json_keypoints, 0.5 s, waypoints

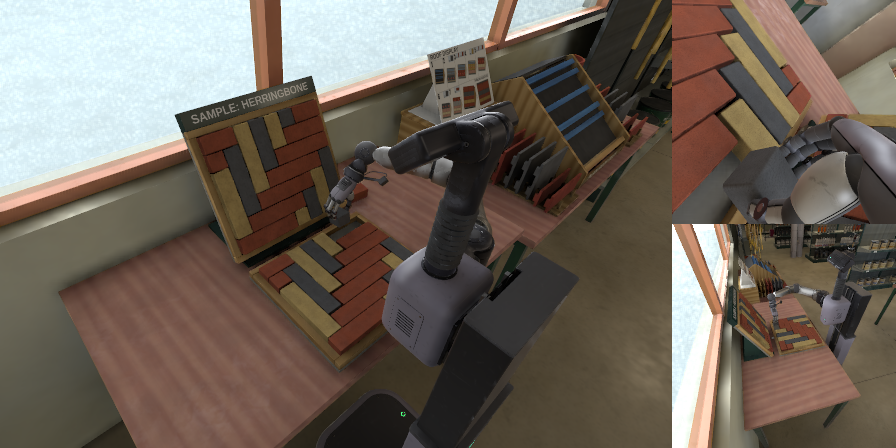R 487 -170 918, 2 0 -100, 0 100 0, 43, tips 12 12 104, 17 68 105, 3 68 105, -10 65 102. Base. Camera -177 523 1720, 53 -53 -66, -68 -73 6
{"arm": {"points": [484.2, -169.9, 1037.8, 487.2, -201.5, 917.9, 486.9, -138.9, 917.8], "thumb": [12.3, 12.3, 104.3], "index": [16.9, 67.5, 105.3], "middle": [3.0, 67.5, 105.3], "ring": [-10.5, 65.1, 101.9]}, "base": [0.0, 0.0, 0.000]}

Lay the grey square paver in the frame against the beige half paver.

{"arm": {"points": [455.2, -168.7, 1002.3, 478.6, -192.0, 884.5, 477.0, -144.5, 884.4], "thumb": [13.7, 42.1, 95.5], "index": [16.7, 49.2, 102.1], "middle": [3.4, 57.6, 103.0], "ring": [-10.3, 62.9, 101.6]}, "base": [0.0, -0.1, 0.000]}
